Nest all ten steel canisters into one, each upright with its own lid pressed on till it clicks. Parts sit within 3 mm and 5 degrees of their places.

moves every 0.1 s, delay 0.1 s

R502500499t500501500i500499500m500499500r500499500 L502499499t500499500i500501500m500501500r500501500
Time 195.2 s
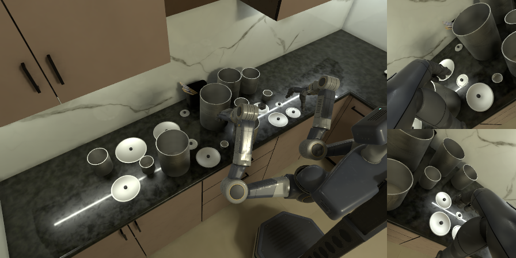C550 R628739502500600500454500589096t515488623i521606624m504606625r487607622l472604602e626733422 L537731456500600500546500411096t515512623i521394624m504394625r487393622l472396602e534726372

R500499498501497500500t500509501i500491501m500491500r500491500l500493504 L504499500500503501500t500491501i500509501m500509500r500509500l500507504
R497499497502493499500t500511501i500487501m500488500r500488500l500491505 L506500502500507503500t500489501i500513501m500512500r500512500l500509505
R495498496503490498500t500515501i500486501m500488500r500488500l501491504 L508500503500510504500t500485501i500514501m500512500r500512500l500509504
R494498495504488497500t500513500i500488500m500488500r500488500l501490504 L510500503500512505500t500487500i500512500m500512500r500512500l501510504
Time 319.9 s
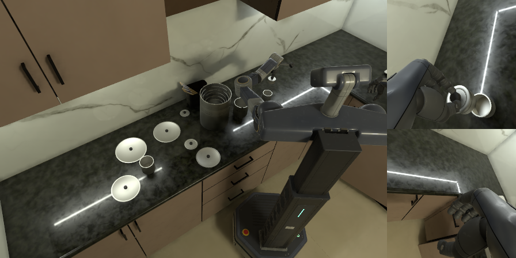C550 R738742519500600500506500600048t515515624i521579625m504579625r487580622l473581609e754744439 L626776603499600499471499404004t515465624i516438625m507455563r490457556l478459551e562728523

hold
hold
hold
L499499499
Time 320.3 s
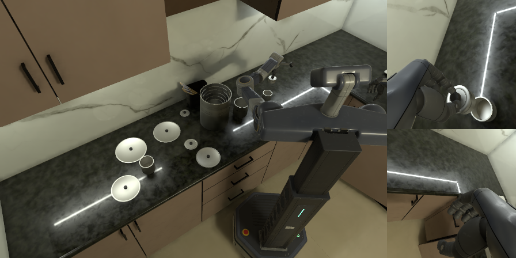C550 R738742519500600500506500600048t515515624i521579625m504579625r487580622l473581609e754744439 L627776604500600500470500405004t515465624i516438625m507455563r490457556l478459551e563729523

R499502499 L499501499
R499508499e500508502 L499508499e501506500
R499516499e500516502 L499516499e501515500
R499522499e500522501 L499522499e501521500
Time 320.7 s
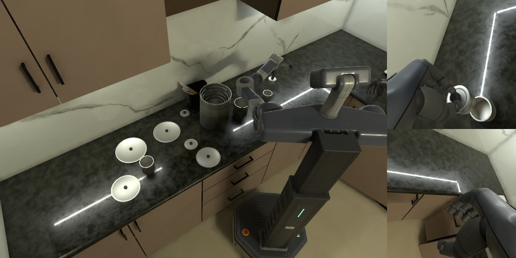C550 R738745519500600500506500600048t515515624i521579625m504579625r487580622l473581609e753746438 L627779604499600500470500405004t515465624i516438625m507455563r490457556l478459551e563730523

R499524499e499524500 L499524499e501523500
R498522499e499522501 L499522499e501523500
R498518499e500518502 L499517499e501520500
R499511498e502513503 L499511498e501516501
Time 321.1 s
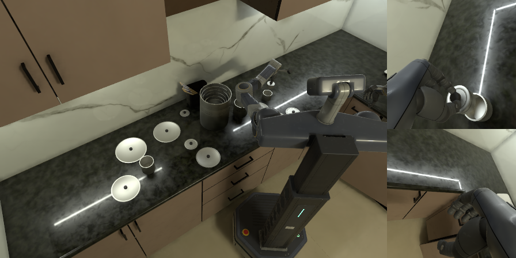C550 R738756519500600500506500600048t515515624i521579625m504579625r487580622l473581609e753756438 L627789604500600500470500405004t515465624i516438625m507455563r490457556l478459551e563739523

hold
R499499499
L499499499
hold
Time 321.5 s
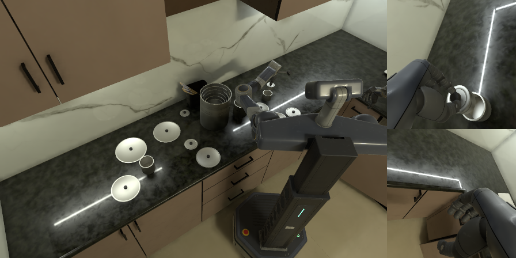C550 R738757519500600500506500600048t515515624i521579625m504579625r487580622l473581609e754759439 L627791604500600500470500405004t515465624i516438625m507455563r490457556l478459551e563743523

hold
L499501499
L498506499
L497512498
